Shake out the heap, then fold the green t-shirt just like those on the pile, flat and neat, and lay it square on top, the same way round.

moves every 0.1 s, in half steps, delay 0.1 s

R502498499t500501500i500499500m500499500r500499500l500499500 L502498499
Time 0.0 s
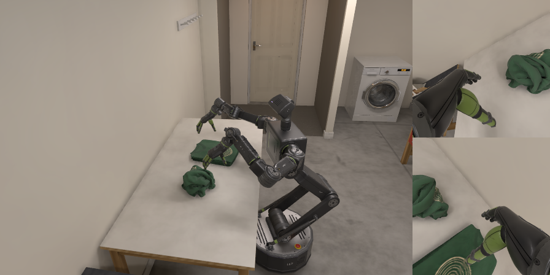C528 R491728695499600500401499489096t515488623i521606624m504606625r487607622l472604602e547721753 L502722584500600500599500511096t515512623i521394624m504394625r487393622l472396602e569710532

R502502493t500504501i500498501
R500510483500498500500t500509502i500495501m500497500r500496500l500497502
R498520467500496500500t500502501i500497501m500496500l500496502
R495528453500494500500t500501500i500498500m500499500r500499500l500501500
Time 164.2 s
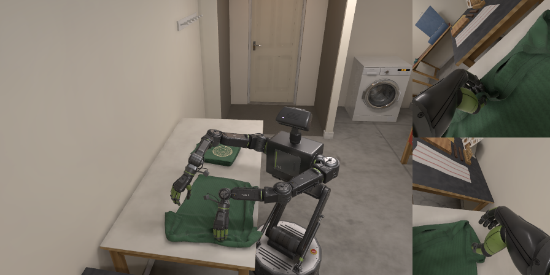C528 R457743533493600494428491431050t515514625i521579625m504579625r488579622l472581609e503702625 L502789514499600497530503595012t516463621i521438624m504434624r487434622l472432609e587735530

L501498497i500496502
L503498497t500499501i500501501m500503501r500503500l500503500
L502498495t501490498i500504499m500502500r500506500l500506500
L502498495t502480494i500509497m500504498r500506500l500506500
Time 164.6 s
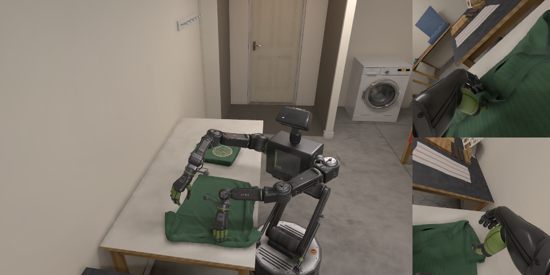C528 R457743533493600494428491431050t515514625i521579625m504579625r488579622l472581609e503702625 L501788514499600497530503595025t515473624i521434626m504433625r487432622l472430609e587735530

L503498497t502473491i499512496m500506498r500505500l500505500
L503498497t502478491i499512496m500506498
L503498497t502481491i499512496m500506498
L503498497t503481490i500514495m500506498r500502500l501502500
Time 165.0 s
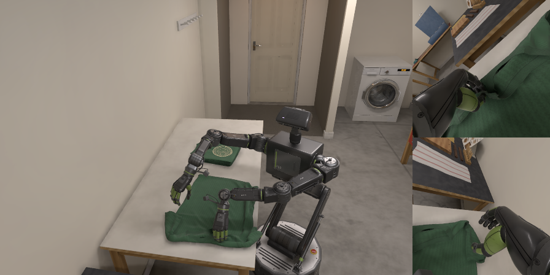C528 R457743533493600494428491431050t515514625i521579625m504579625r488579622l472581609e503702625 L501789512499600497530503595000t516455620i520440624m504439623r487439622l472437609e587735530

L503498497t503480489i500515494m500506498r500502500
L503498497t503480489i500516494r500503500l500503500
L502498495t503479489m501506498
Li499517494l500502500
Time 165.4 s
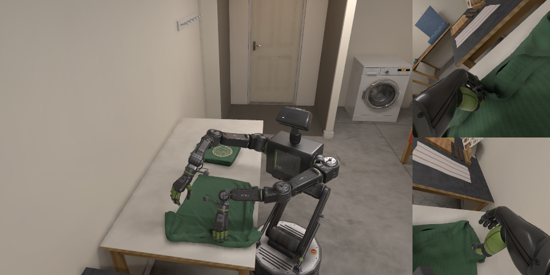C528 R457743533493600494428491431050t515514625i521579625m504579625r488579622l472581609e503702625 L501789512499600497530503595000t517454620i521440624m504441623r487441622l473439609e587735531

L501496497t502478489m500507498r500501500
L501496497t502478488i498518493r500501500l500501500
L503498497t502477488r500502500l500502500
Li498519493m501507497
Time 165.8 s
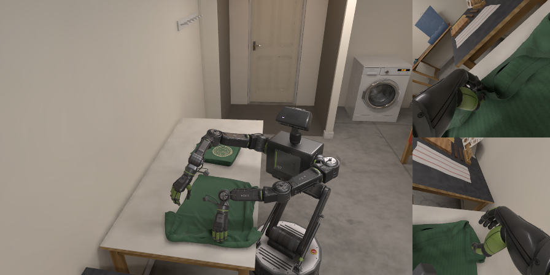C528 R457743533493600494428491431050t515514625i521579625m504579625r488579622l472581609e503702625 L501788511499600497530503595000t517454621i521440625m504441624r487443622l472441609e586735531

hold
L504498499t503477487m501508497r500501500l500501500
Lt504476487i501520492r500501500
hold
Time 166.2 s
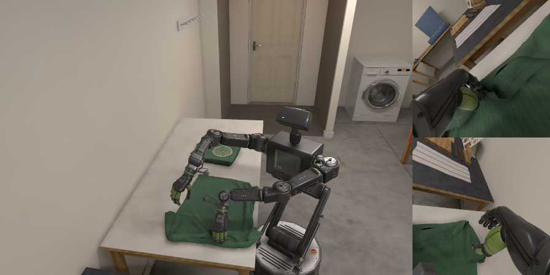C528 R457743533493600494428491431050t515514625i521579625m504579625r488579622l472581609e503702625 L501788510499600497530503595000t516454621i519440625m504442624r487445622l472443609e586735531

Lr500501500l500501500
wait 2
Lm500508497
hold
L504494500i498521492
L504486500498502501500t502475486r500501500
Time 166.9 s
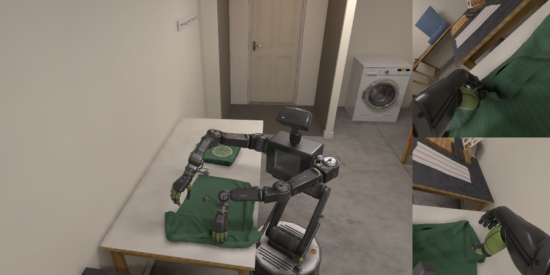C528 R457743533493600494428491431050t515514625i521579625m504579625r488579622l472581609e503702625 L501788510499600497530503595000t517454621i522440625m504443624r487446622l472444609e586735531

L503476497496506501500
L503466492494508502500m501508496l500501500
L502462489493510503500
L501466485493512503500
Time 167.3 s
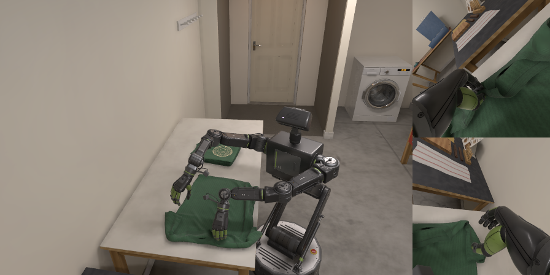C528 R457743533493600494428491431050t515514625i521579625m504579625r488579622l472581609e503702625 L500784510498600494533506594000t516454621i518440626m504443624r487447622l472444609e588733528

L498474479493510503500i502522491
L497484471495508504500
L495490465497506503500
L495492459496506501500t501476486i493520492r500501500
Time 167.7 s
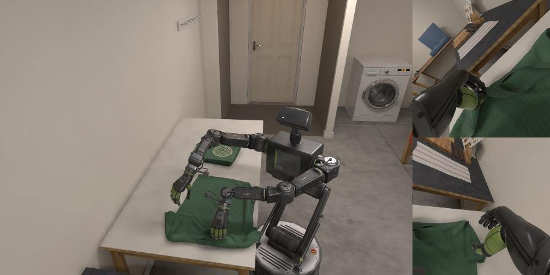C528 R457743533493600494428491431050t515514625i521579625m504579625r488579622l472581609e503702625 L499779505495599490540511591000t518452621i527441626m504444624r487447622l472445609e590731524

L493494455494506502500i491517493l500501500
L493496453495506504500
L494498457497506503500i495520492m501508497
L496502461496506501500i498521491
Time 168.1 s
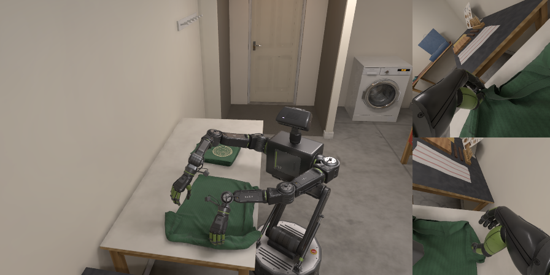C528 R457743533493600494428491431050t515514625i521579625m504579625r488579622l472581609e503702625 L497778495493599487544515589000t514451620i522441626m503443624r487448622l472446609e590731524

L497510465494506502500
L499518468495506504500t506476487r500501500
L499524468495506504500
L500524472497506503500
